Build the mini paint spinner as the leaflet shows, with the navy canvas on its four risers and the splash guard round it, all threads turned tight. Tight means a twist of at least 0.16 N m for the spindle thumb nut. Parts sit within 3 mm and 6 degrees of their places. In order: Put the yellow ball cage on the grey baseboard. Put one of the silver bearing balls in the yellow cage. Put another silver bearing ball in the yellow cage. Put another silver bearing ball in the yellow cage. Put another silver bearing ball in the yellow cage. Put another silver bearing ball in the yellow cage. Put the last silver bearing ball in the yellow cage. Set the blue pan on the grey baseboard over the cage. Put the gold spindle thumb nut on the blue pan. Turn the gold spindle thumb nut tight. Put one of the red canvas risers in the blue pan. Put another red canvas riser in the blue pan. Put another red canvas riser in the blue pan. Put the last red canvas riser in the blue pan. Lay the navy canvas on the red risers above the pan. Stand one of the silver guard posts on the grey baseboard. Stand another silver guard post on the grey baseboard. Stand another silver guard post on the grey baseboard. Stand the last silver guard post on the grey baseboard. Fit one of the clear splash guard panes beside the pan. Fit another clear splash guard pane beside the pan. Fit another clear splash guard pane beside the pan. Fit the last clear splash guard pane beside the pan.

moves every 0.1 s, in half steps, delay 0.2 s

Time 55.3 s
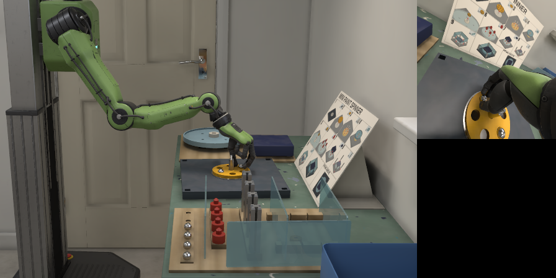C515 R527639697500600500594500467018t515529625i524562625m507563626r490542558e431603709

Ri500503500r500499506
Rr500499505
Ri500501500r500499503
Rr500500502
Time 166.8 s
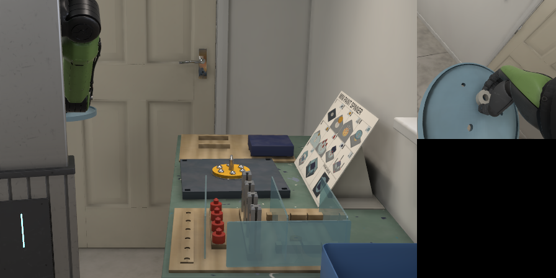C515 R363614786500600500464500593030t515523624i524568626m506568625r489543555e395586694

B465500501
B473500500
B483500500
B492500500
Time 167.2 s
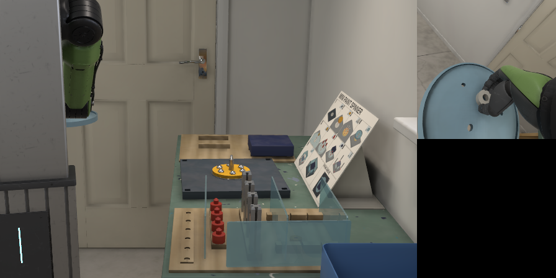C515 R369614763500600501463499593030t515523624i524568626m506568625r489543555e400586675

B499500496
B501500488
B500500478
R503496497 B500500468
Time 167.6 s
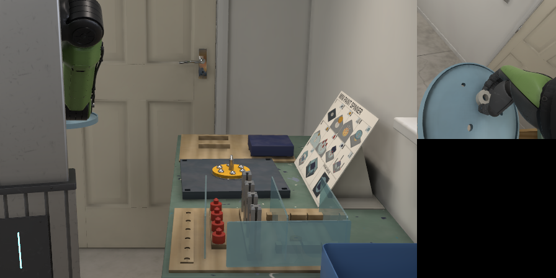C515 R370614759500600500464500593030t515523624i524568626m506568625r489543555e401586670

B500500459
B500500450
R500498500 B500500443
R501496499 B500500436
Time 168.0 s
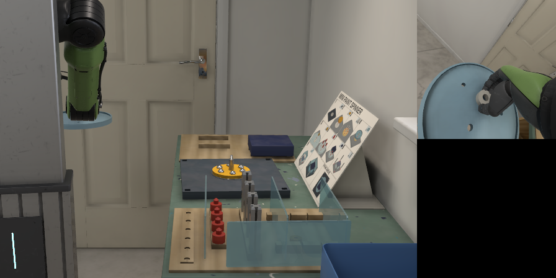C515 R386614760500600500472500596030t515523624i524568626m506568625r489543555e408586668

B500500431
R501496499 B500500426
B500500422
B500500421
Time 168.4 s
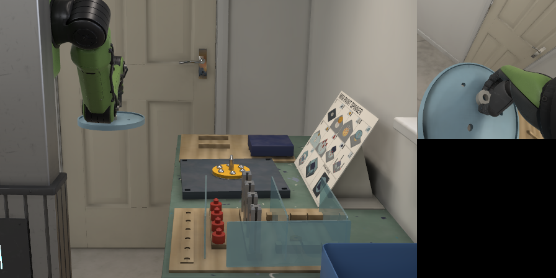C515 R413615758500600500488500599030t515523624i524568626m506568625r489543555e423586662

B500500420
R500496497 B500500419
B500500420
B500500423
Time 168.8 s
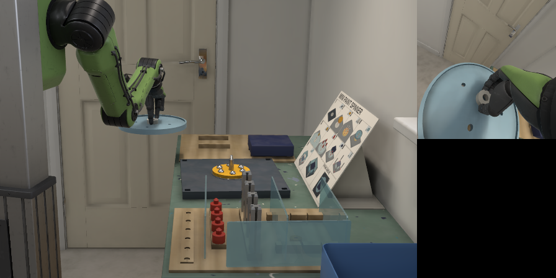C515 R456615744500600500515500599030t515523624i524568626m506568625r489543555e439586651

R500496500500500500500 B500500426
B500500432
B500500438
B500500445
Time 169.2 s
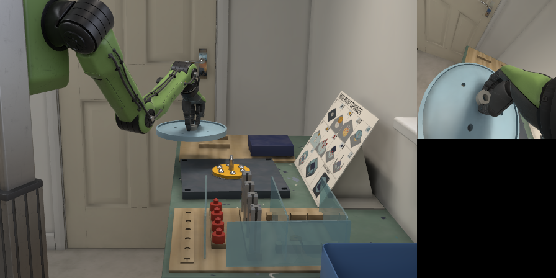C515 R489615723500600500537500593030t515523624i524568626m506568625r489543555e451586637

B500500452
R499496501 B500500461
B500500471
B500500480
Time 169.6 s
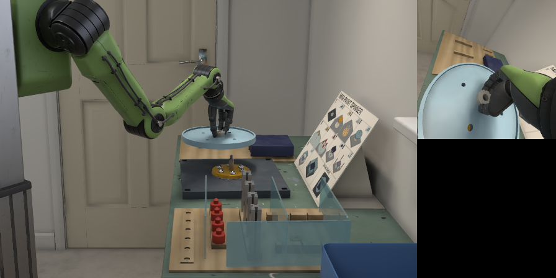C515 R510614703500600500553500585030t515523624i524568626m506568625r489543555e458586625

R499498501 B500500490
R499498501
hold
hold
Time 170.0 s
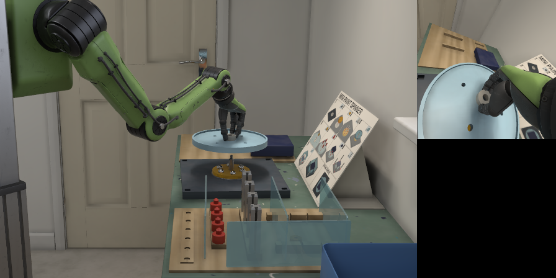C515 R517614695500600500558500582030t515523624i524568626m506568625r489543555e460586620

R499496499
hold
hold
R499498499
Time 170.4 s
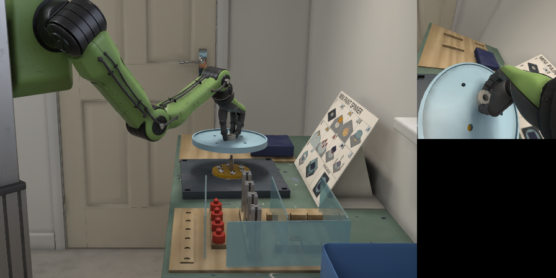C515 R517614695500600500558500582030t515523624i524568626m506568625r489543555e460586620

R502510493500502500500
R506522486500504500500
R508526485500504500500
R506520486500504500500
R503510492
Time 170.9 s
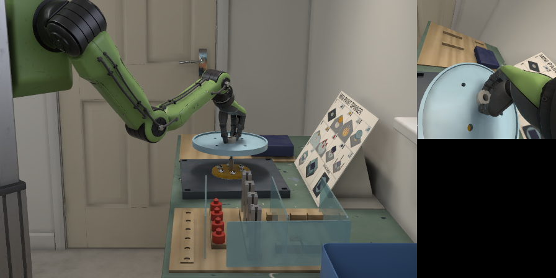C515 R518617694500600500559500581030t515523624i524568626m506568625r489543555e460587619

hold
R500496500
hold
hold
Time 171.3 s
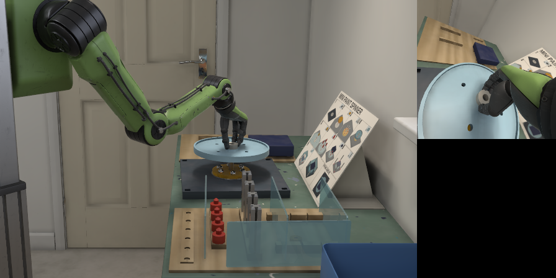C515 R519621692500600500561500580030t515523624i524568626m506568625r489543555e460588617

R500514497500498497500
R500532497502498496500
R499544499500498497500
R500546500
R500540500
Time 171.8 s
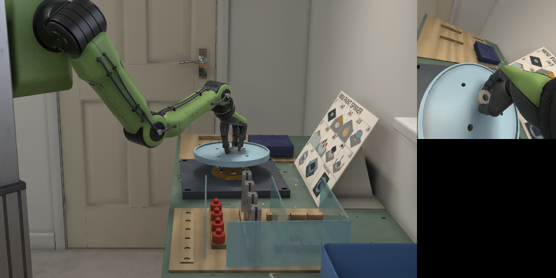C515 R519625692502600500560499580030t515523624i524568626m506568625r489543555e459589616

R499526499t502529491
R499510499
hold
hold
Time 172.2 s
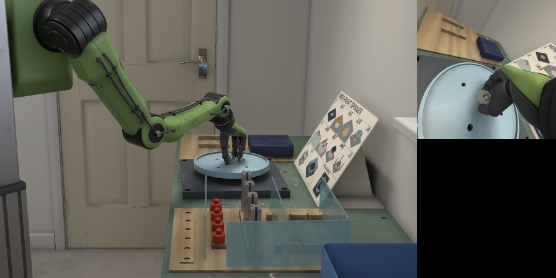C515 R519633692502600500559499580030t515523624i524568626m506568625r489543555e458590615

R500502500t502522494i499487496m499490496
Rt500508499i500495499m500497499
Rt500499500i500501500m500501500
Rt500498500i499502500m501502500
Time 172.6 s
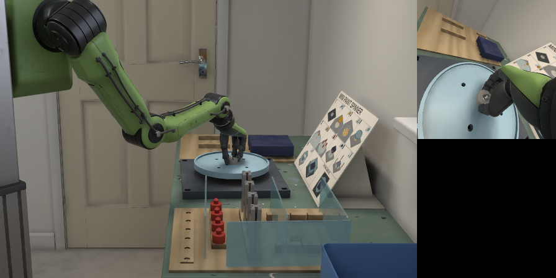C515 R519633692502600500559499580031t515523624i524568626m506568625r489543555e458590615

Rt500497500i499503500m500503500
Rt500496500i499504500m500504500
Rt500491500i500509500m500509500r500498504
Rr501497506
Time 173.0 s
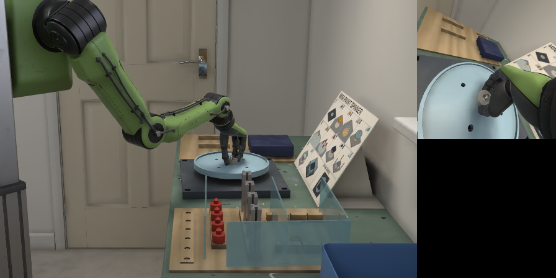C515 R519633692502600500559499580036t514520625i523571626m506571625r489543555e458590615

Rt501492500r501497507
Rr500499506
Rr500500504
Rr500500503
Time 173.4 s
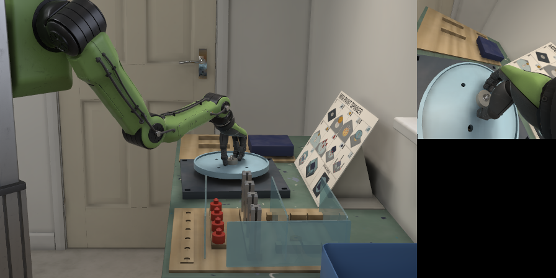C515 R519633692502600500559499580052t515512624i524579626m507579625r490540562e458590615

Rt500499500
Rt501500500r500500501
Rt500501500
R500498500t500506499i500496499m500497499
R500480500t501517498i499491499m500492498r500500498
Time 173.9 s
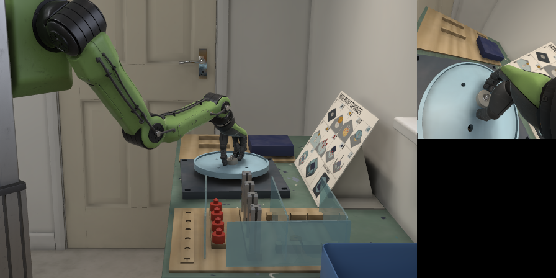C515 R519633692502600500559499580053t515511624i524580626m507580625r490540566e458590615

R500460500t502527495i499486498m499487497r500500497
R503446497t502527494i499486498m499486497r500500497
R505442490500504500500t499495502i501500501m500501502r500500502
R510448475500508500500t498491504i501500502m501500503
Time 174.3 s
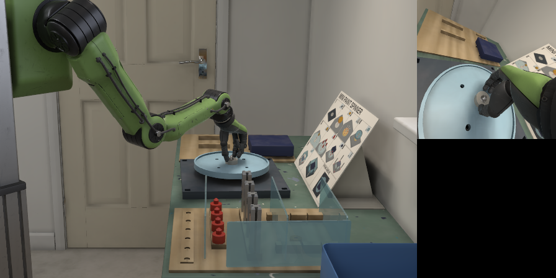C515 R519629692502600500559499580029t516527622i523571625m506572623r490540564e459590615

R515462457500512500500t499493503i501501501m500501502r500500502
R522472435500520503500t501513497i499492498m500492498r500501498
R529474418500526503500t500502500i500498500m500499500r500501500
R529478412500530503500t499495501i500502501m500500501r500500501
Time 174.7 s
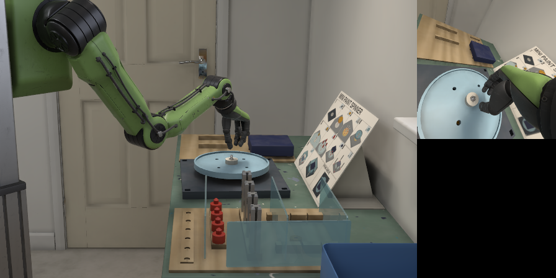C515 R520619688502600500563498578025t515528624i524568626m506569625r490540566e460591613

R519486443500520500500
R508496479
hold
hold
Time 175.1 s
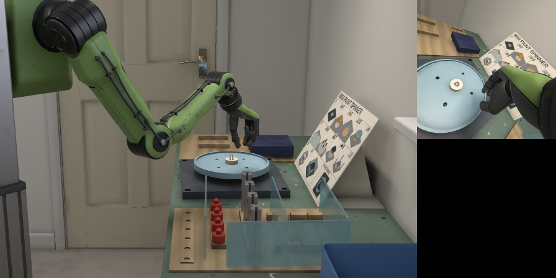C515 R526614671501600500576499564021t515530624i523565626m506566625r490541566e463594603

hold
R507496481500506500500
R512494460500516500500
R521492439501524501500
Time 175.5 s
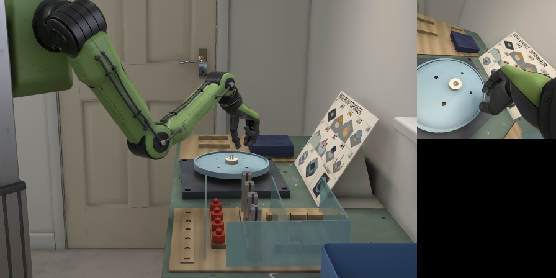C515 R526614670501600500577499564024t515527624i523567626m506566625r490540566e463594603

R527488425499530501500
R527488422499532501500
R524488428500530500500
R517492444499524501500
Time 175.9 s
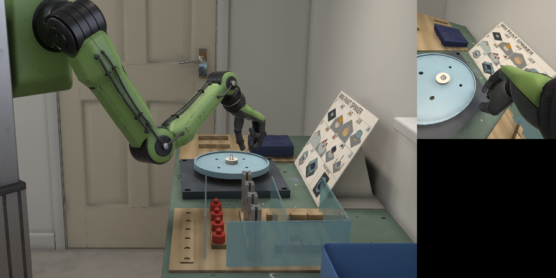C515 R530612658501600500586499550024t515527624i523567626m506566625r490540566e466595594

R513494464499516501500
R508496482500508500500
hold
R500500497
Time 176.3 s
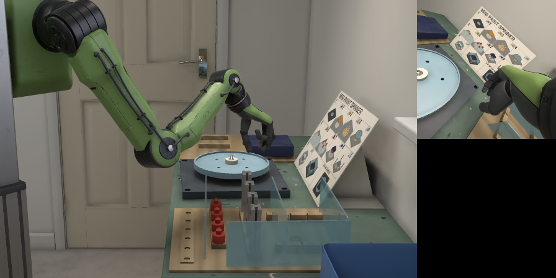C515 R534610646500600500594500534024t515527624i523567626m506566625r490540566e470595586

hold
B500500499
B500500491
B500500476
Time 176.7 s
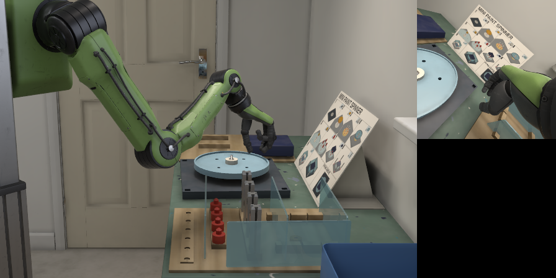C515 R535610645500600500594500533024t515527624i523567626m506566625r490540566e470595585

B500500459
R500500497500502500500 B500500446
R500500497 B500500437
B500500433
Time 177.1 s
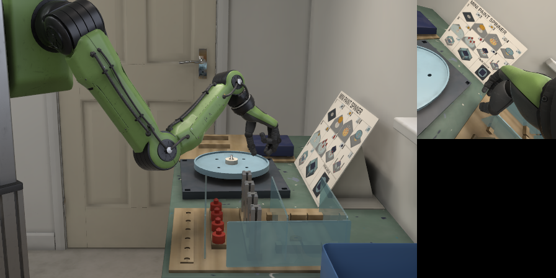C515 R537610639500600500596500529024t515527624i523567626m506566625r490540566e470595580

B500500432
R500498500 B500500438
B500500448
B500500461
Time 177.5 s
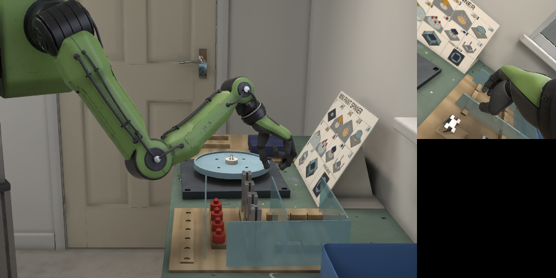C515 R543610608500600500600500509024t515527624i523567626m506566625r490540566e466595563

R500500503 B500500477
hold
R500500503500498500500
hold
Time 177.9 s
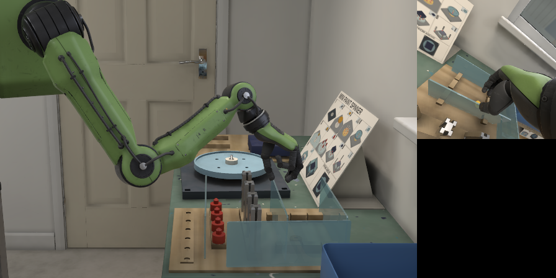C515 R544610584500600500600500494024t515527624i523567626m506566625r490540566e462595553

hold
hold
R500512506500498500500
R501526510501496501500
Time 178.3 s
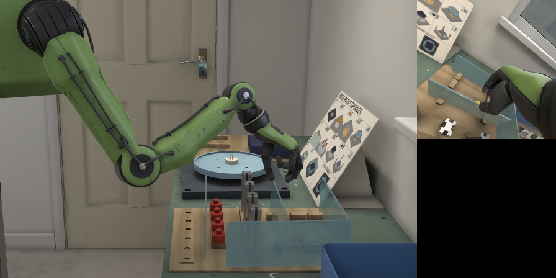C515 R544610585500600500600500495024t515527624i523567626m506566625r490540566e462595553

R500530508
R498526504500498500500
R499516501
hold
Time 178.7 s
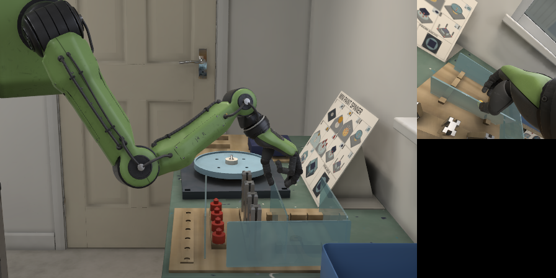C515 R544615586500600500600500497024t515527624i523567626m506566625r490540566e460596554

hold
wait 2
R500512500500498500500
R501524501499496499500
R500534500
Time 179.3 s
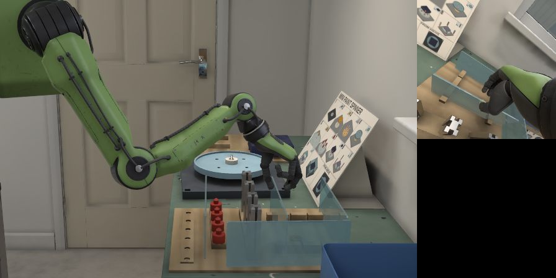C515 R544617586500600501600500498024t515527624i523567626m506566625r490540566e460596554

R501538499500498500500
R500534500
R500524500
R500512500500500500500
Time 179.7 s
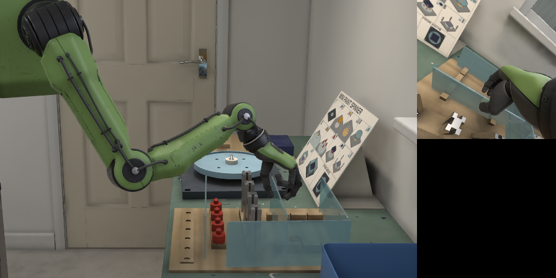C515 R544623586500600500600500500024t515527624i523567626m506566625r490540566e457597554

hold
hold
hold
Rt500505501i500494500m500495500
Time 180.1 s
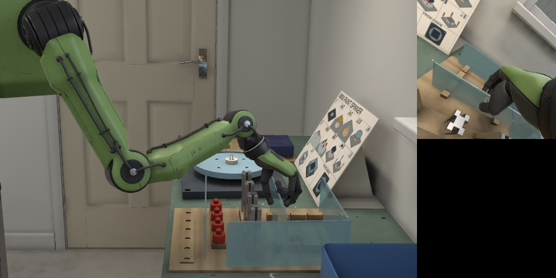C515 R544627586500600500600500500024t515527624i523567626m506566625r490540566e456598553

hold
Rt500505500i500493500m500495500
Rt500507500i500493500m500495500
Ri500493500m500495500
Rt500506500i500493500m500495500
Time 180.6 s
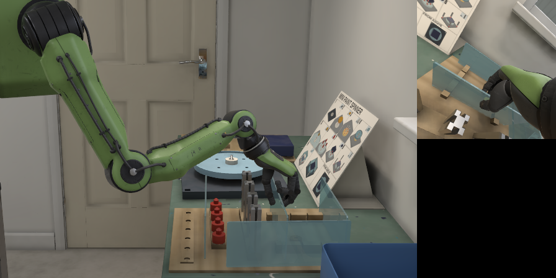C515 R544627586500600500600500500014t515532625i523561626m506561625r490540566e456598553

Rt500506499i500494499m500494499
Rt500506499i500497499m500494499
Rt500504499i499496499m500499500
Rt501509497i499495498m500499499r500500499
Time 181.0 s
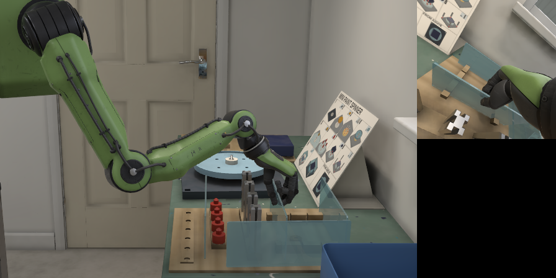C515 R544627586500600500600500500002t515538625i524554626m506555625r490540566e456598553

Rt501513495i498492497m500497497r500500497
Rt502514495i498492497m500495497
Rr500500497
Rr500500497
hold
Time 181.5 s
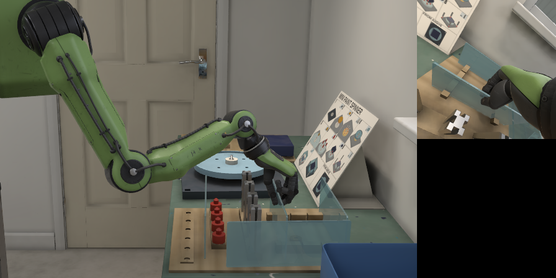C515 R544627586500600500600500500000t515539624i524553626m507554625r490540564e456598553

Rr500500497
hold
R499496501r500501497
R499486501e501488501
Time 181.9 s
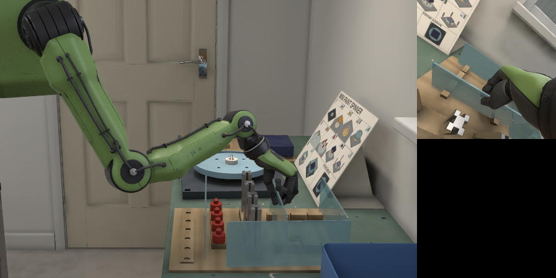C515 R544627586500600500600500500000t515539624i524553626m507554625r490540560e456598553

R500474500e501472501
R501460501500500500500r500501498e501460501
R500450500e504456502
R499444501e504456502
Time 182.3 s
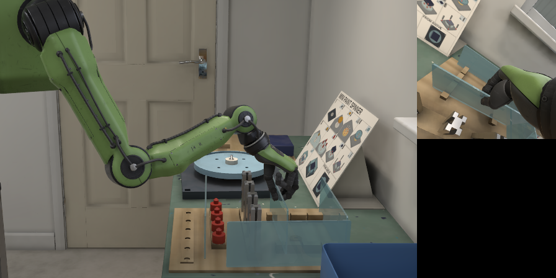C515 R544623586500600500600500500000t515539624i524553626m507554625r490541558e457595553

R500450500e503458500
R500458500e500458500
R500456500e500458500
R499458501e500458500
